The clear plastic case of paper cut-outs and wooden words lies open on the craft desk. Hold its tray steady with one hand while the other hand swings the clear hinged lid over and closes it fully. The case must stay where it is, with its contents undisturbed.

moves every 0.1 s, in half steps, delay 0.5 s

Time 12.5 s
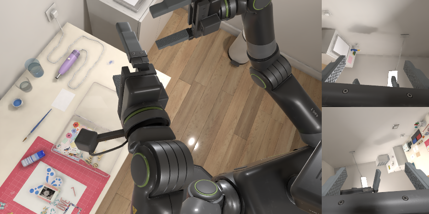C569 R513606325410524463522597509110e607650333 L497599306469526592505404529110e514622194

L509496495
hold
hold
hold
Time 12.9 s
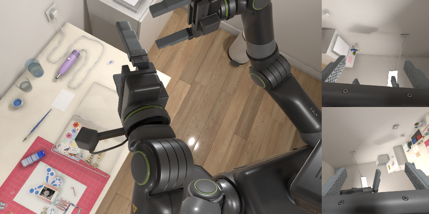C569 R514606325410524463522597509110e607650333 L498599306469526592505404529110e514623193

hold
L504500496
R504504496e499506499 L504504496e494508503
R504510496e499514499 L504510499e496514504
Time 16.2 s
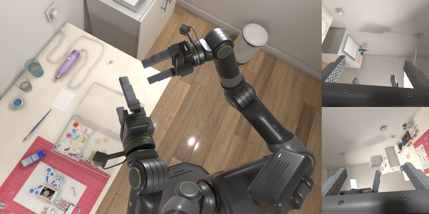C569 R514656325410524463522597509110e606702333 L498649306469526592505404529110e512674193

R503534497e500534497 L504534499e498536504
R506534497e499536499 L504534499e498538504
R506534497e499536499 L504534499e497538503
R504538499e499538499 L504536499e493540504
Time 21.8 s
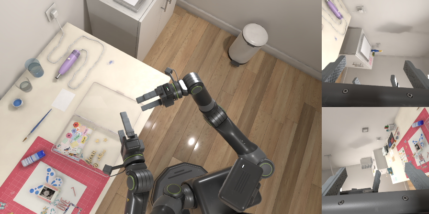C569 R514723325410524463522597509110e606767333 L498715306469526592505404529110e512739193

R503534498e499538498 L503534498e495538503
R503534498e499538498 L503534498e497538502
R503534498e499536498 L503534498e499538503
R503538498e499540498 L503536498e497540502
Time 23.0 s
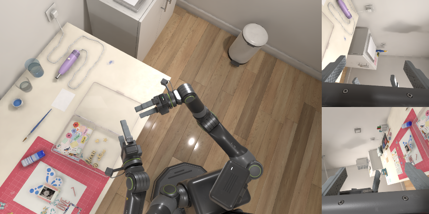C569 R514747325410524463522597509110e606791333 L498739306469526592505404529110e512763193

R503534498e499536498 L504532499e499536503
R502534499e499536498 L502534499e497538502
R503534498e499538498 L502536499e495540503
R503536498e500538500 L502536499e495540503
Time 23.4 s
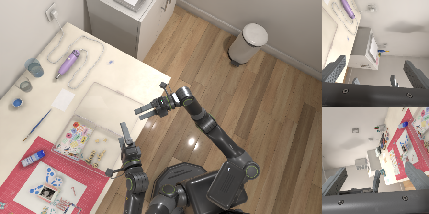C569 R514755325410524463522597509110e606800333 L498748306469526592505404529110e512771193

R504536499e500538500 L503534498e497540502
R503536501e499538498 L503534498e497540502
R502536499e499538498 L503536498e497538502
R503534498e499538498 L504534499e497538502
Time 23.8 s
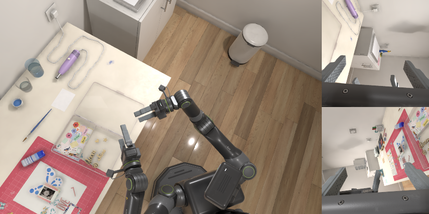C569 R514763325410524463522597509110e606808333 L498756306469526592505404529110e512780193

R503530498e499534498 L504530499e499534503
R503530498e499532498 L502530499e499534503
R503536498e499538498 L502536499e495540503
R502536499e499538498 L502536499e497540502
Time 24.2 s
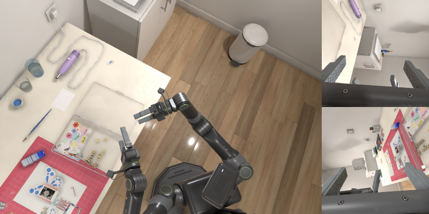C569 R514772325410524463522597509110e606816333 L498764306469526592505404529110e512788193

R502536499e499538498 L502534499e497538502
R503534498e500538500 L503534498e497538502
R504536499e500538500 L504536499e497540502
R503536498e500540500 L504536499e497540502
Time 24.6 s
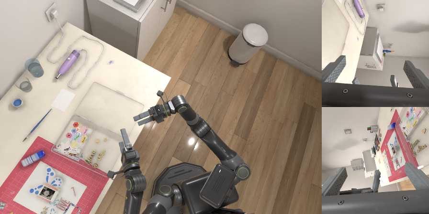C569 R514780325410524463522597509110e606824333 L498772306469526592505404529110e512796193

R502534499e499536498 L502534499e497538502
R502534499e499536498 L502534499e497538502
R503534498e500538500 L502534499e497538502
R504534499e500538500 L503534498e497538502
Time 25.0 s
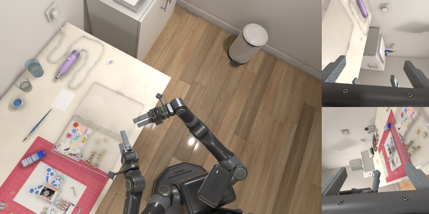C569 R514788325410524463522597509110e606832333 L498780306469526592505404529110e512804193

R502534499e499536498 L503532498e498538501
R502532499e499534498 L502532499e499536503
R503528498e501530497 L502528499e504532502
R503522498e502522496 L503522501e511526502
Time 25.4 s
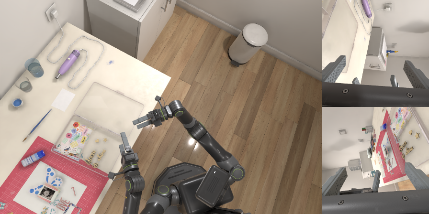C569 R514797325410524463522597509110e606841333 L498790306469526592505404529110e512812193

R503516498e501516497 L504516499e507520503
R503508501e500512500 L503508498e501514502
R503504501 L502502499
hold
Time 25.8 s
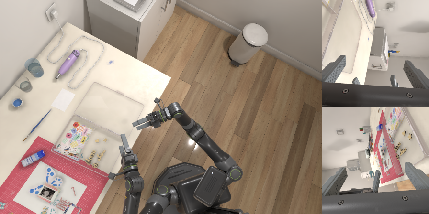C569 R514804325410524463522597509110e606848333 L498796306469526592505404529110e513820193

hold
hold
R502502499 L503502498
R502514499e499518498 L503514498e494518502
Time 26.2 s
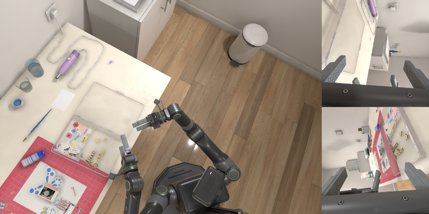C569 R514806325410524462522597509110e607850333 L498799306469526592505404529110e514822193

R502530499e498534501 L502530499e494534502
R502544499e498548501 L502544499e488546503
R503544498e497550502 L502544499e487548502
R503538498e498542501 L502536499e494542502
R503532498e499536498 L503534498e498538501
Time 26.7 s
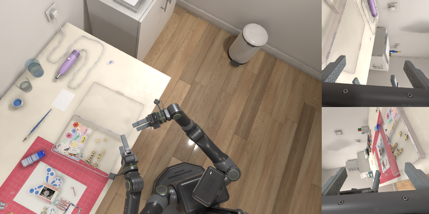C569 R514809325410524463522597509110e607852333 L498801306469526592505404529110e513824193

R503534498e499538498 L503536498e497540502
R502534499e499538498 L503534501e499538503
R502524499e502526496 L503524501e511526502
Re502508496 Le513512501
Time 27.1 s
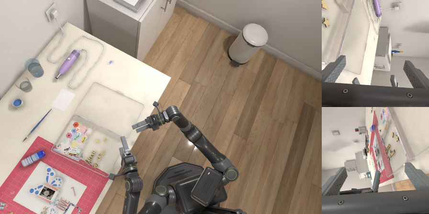C569 R514818325410524463522597509110e606862333 L498810306469526592505404529110e512834193

R503498498
hold
hold
hold
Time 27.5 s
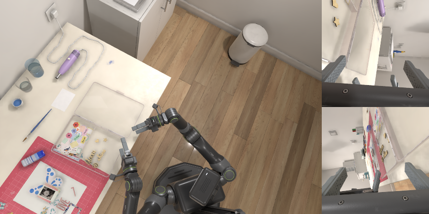C569 R514825325410524462522597509110e606869333 L498818306469526591505404529110e513841193

R502502499 L497508502
R502504499 L492518506
R500508500 L493524507
R500510500499500503500 L496524505
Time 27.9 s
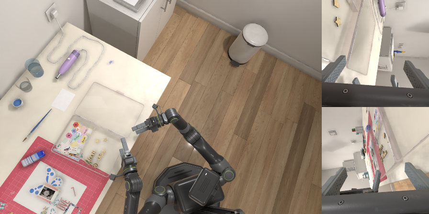C569 R514825325410524462522597509110e607868333 L498817306469526592505404529110e514841193

R498510501 L498520504
R498510501 L500514500
R500510500 L502510499
R500512500 L502506499
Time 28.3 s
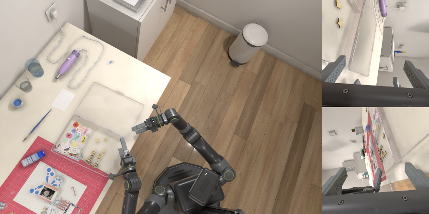C569 R514826325410524463522597509110e606870333 L497821307469526592505404529110e509844194

R500510500 L504504502
R498508501 L507504503
R498506501 L509502506
R501506502 L510502508
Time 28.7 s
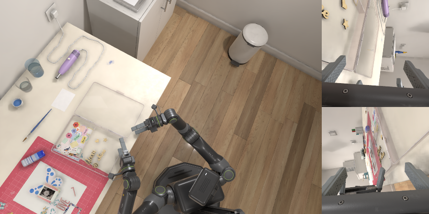C569 R513828326410523463521597509110e606873333 L496825307469526592505404529110e504848196

L509502506
R502500499 L509502506
hold
R502500499 L506502501
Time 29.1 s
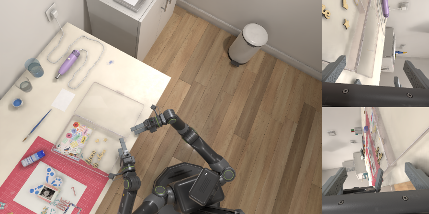C569 R512831326410523462521597509110e605875334 L497825308469526592505404529110e505848195

hold
hold
hold
hold
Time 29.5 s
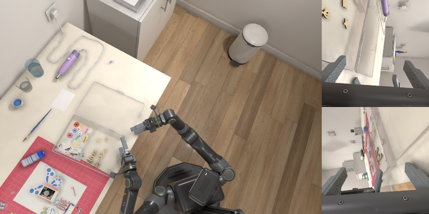C569 R512831326410523462521597509110e605876334 L498825309469526592506404529110e507846195

R503496498
hold
hold
R504498499
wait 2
R492500503500498500500
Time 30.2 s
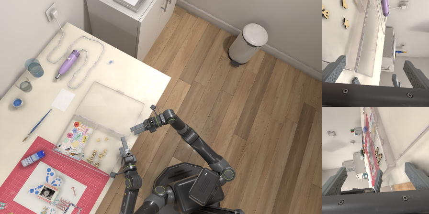C569 R512831326410523462521597509110e605876334 L498825309469525592506404529110e507846195

R485500506502496499500 L503504501
R482500505
R483500507
R484500508
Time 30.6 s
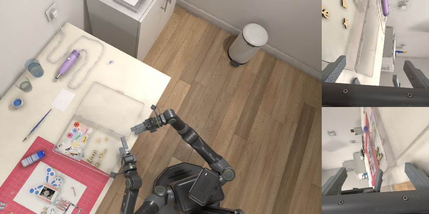C569 R513831326410523462521597509110e605876334 L498825309469525592506404529110e507846195

R487498506
R497494502503498505500
R504488499510494508500
R511480498515490512500
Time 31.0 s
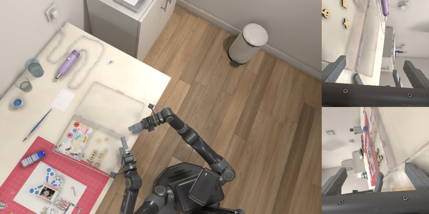C569 R508831327411524461521597510110e605871332 L498825309469525592506404528109e507846195

R513476494518488516500
R513478491522488519500
R514478488522488519500
R515480487523486520500
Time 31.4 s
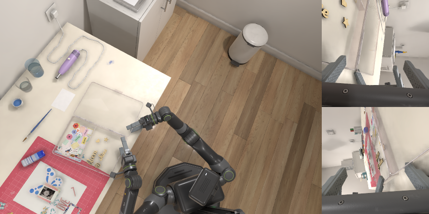C569 R507831328411523459519597513110e605868330 L498825309469525592505404528109e507846195

R516480484523486520500
R515482483522488521500
R515484483522488521500
R514486481522488521500
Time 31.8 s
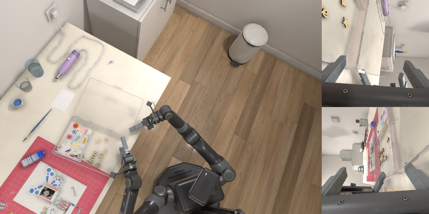C569 R510826326413517454502595531110e606867331 L498825309469525592505404528109e507846195

R513486479522488521500
R510490476520488523500
R509492477520490523500
R506496477520490523500
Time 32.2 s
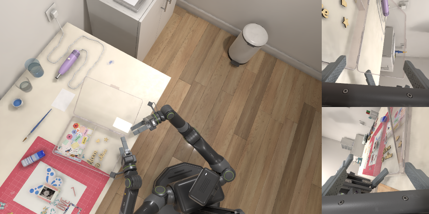C569 R512823323415512448485588545110e606867332 L498825309469525592505404528109e507846195

R505498475520490523500
R505502475519490524500
R505504475519490524500
R504506481516492520500
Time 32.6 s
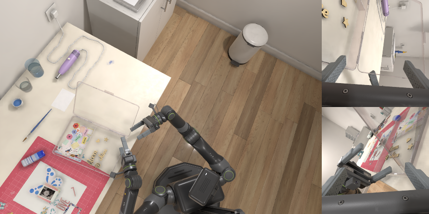C569 R514820319418507443467576556110e606870332 L498825309469525592505404528109e507846195

R503506483515494519500
R504506488511494517500
R502504492508496512500
R502500496504498507500
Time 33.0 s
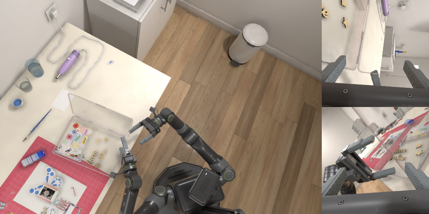C569 R515821313422501437448557564110e604874332 L498825309469525592505404528109e506846195

hold
hold
R504514507507494496500
R509530513513486494500
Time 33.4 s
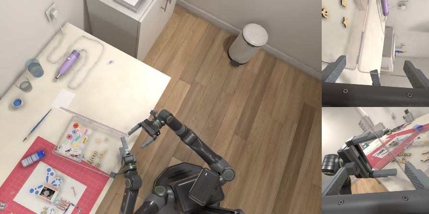C569 R515822311425497434441546566110e603877332 L498825309469525592505404528109e506846195

R511542517517486496500
R512552514518488498500
R508552504518490498500
R502544496517492496500
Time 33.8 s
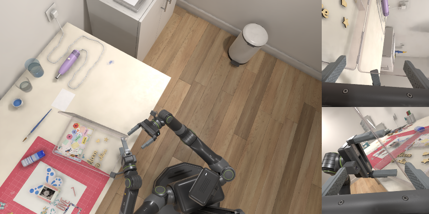C569 R515824312426499433439544566110e603876332 L498825309469525592505404528109e507846195

R500528486512494497500
R498514479509496499500
R497506481
R496500483
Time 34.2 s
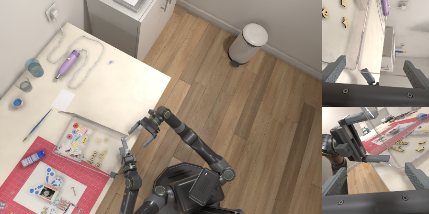C569 R517834314433510426434537565110e604877333 L498825309469525592505404528109e507846195

hold
R501498497
hold
hold
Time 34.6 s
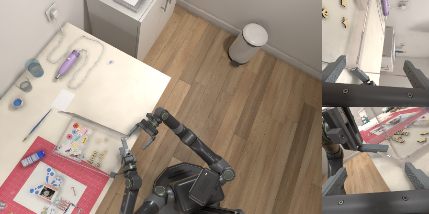C569 R516839311436516425432534565110e602878331 L498825309469525592505404528109e507846195

L502494499499500498476
R502500496 L500484493499498498460
R502498496 L498484479496488498460
R502498496500498500500 L496490466494478495460
R502498496 L496496459492476488460
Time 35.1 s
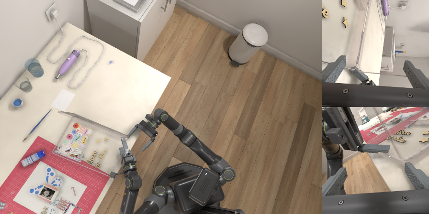C569 R516839310436516425432534565110e602878331 L498825309469525592505404528109e507846195

L495502457491476487460
L492506460489476488460
L491510462491476487460
L490514468491478487460
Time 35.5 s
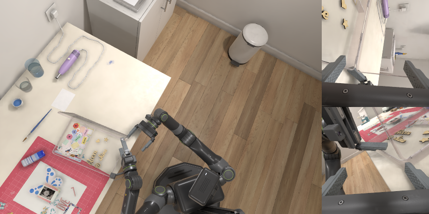C569 R515839310436516425432534565110e602877330 L497823306464528589502405530102e513842193

L490516475492478488460
L492518481495480489460
R501498497 L492520484496484491467
L491522487496488493500
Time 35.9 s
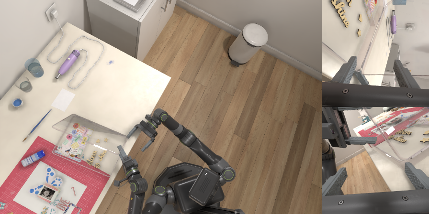C569 R515839310436516425432534565110e602877330 L496824297451538579486408536069e520839190

L493522490497492495500
L496526493498496497500
L498526494
R502500496 L506520491
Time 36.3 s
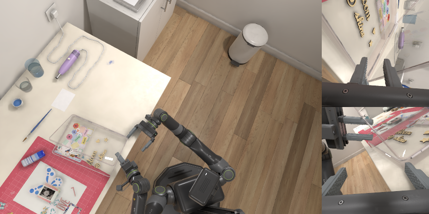C569 R515839310436516425432534565110e602877330 L493828292444546568472411537030e522838190

L513512491
L514506493
L514504493
L513506494
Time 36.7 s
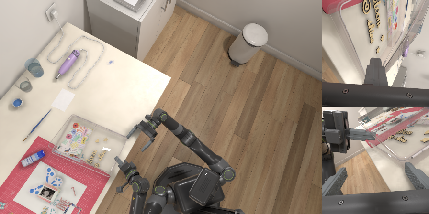C569 R515839309436516425432534565110e602877330 L491834290442550564466413537000e516842190

L511510495
L511514495
L511516495
L514512495
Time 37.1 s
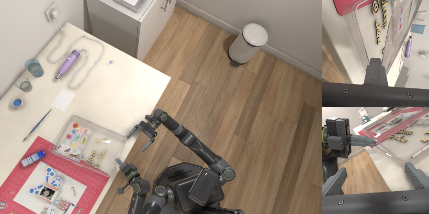C569 R515839309436516425432534565110e602877330 L494837288442550564466413537000e515844189

R501498497 L514504495
L511500495
hold
hold
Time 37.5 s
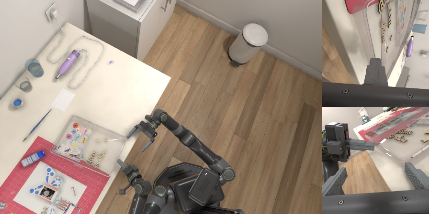C569 R515839309436516425432534565110e602877330 L496841287442550564466413537000e513846189

hold
hold
hold
L499496503
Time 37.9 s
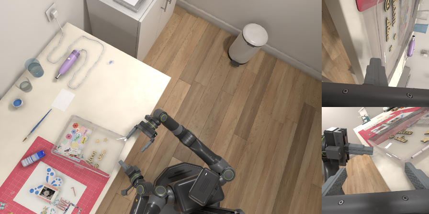C569 R515839309436516425432534565110e602877330 L498842286442550564467413537000e513847188

hold
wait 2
R513494505 L507494486
R526490514 L510486469500500500530
R539484522 L514480457
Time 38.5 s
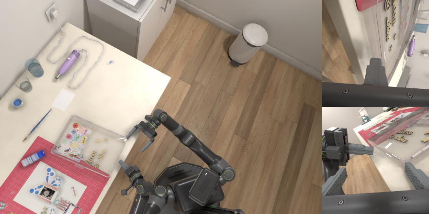C569 R515839309436516425432534565110e602877330 L497841287442550564466413537000e513846188

R543478524 L516476448500500500540
R544476526 L517476447500500500540
R542478522 L515478451500500500540
R532480519 L513484462500500500540
R522486511 L510488472500498500540
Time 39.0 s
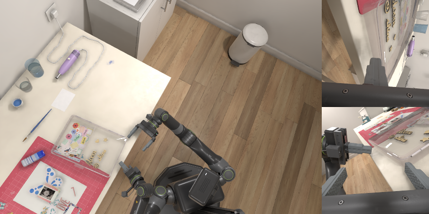C569 R519837311436516425432534565110e604878333 L499840282442550565466413537000e513849186

R512492504 L504492485498498501540
R506496501 L502496496500500500540
L503498501500500500540
L503498501500500500530
